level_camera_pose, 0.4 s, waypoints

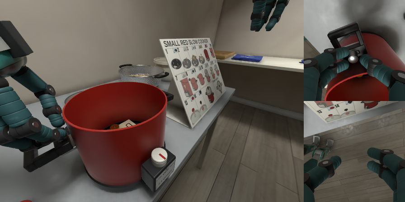R 261 -28 337, 1 100 -1, 82 0 57, 40, tips 0 -29 146, 12 28 147, -12 28 147. L -156 124 141, 17 98 15, -34 -8 94, 16, tips 0 17 146, 12 -16 147, -12 -16 147. Base. Head -17 29. Camera 273, 0 48 88, 100 0 0
R565493334501600499582500557040t500500500i500500500m500500500 L461531285517598515466492594016t500500500i500500500m500500500 B500500500 E500500

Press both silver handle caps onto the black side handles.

R554497333500600500582500557023t500509500i500491500m500492500 L462527284512599511464494593020t500502500i500499500m500498500 E501500
